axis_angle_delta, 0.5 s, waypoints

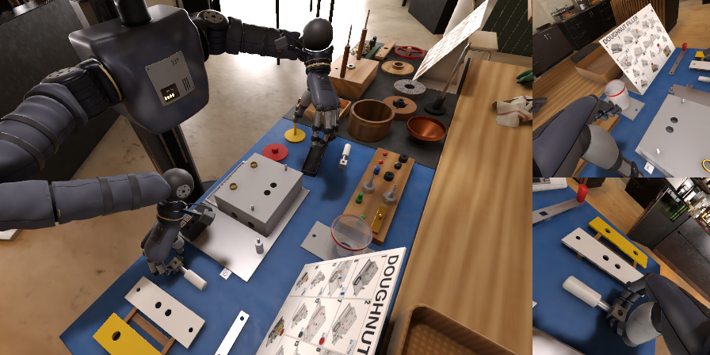R 395 -326 17, 0 0 -100, 7 -100 0, 16, tips 15 32 123, 24 63 125, 6 63 124, -10 40 61, -21 39 55. L 514 90 221, -15 -27 -95, -87 50 0, 96, tips 15 10 124, 21 -102 125, 4 -104 125, -12 -104 122, -28 -102 103. Base. Camera 762 -371 625, -43 50 -75, 80 60 -5

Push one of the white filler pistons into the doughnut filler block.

right position: 0.2 0.4 2.6; rotation: 0.03 0.00 1.00 12.2; gripper: 0.2; thumb: 0.2 2.4 -0.9; index: -0.2 -1.3 -0.5; middle: 0.0 -1.2 -0.5; ring: 0.0 0.2 -0.5; little: 0.0 0.1 -0.3
left thumb: 0.0 0.0 0.0; index: 0.0 -0.1 0.0; middle: 0.0 0.0 0.0
base: 0.0 0.0 0.0
